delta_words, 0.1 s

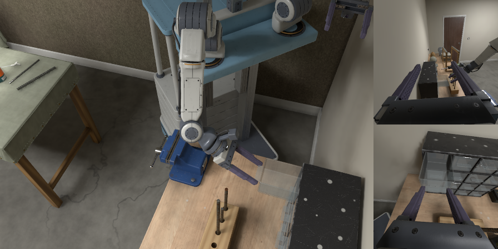R 146 910 512, 77 58 -28, -34 0 -94, 55. L 383 586 751, -39 7 -92, -92 -5 39, 80. Camera 1176, -5 79 61, 100 7 0

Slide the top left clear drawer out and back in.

R right 43 near 15 tipaway 0 close 10 L right 0
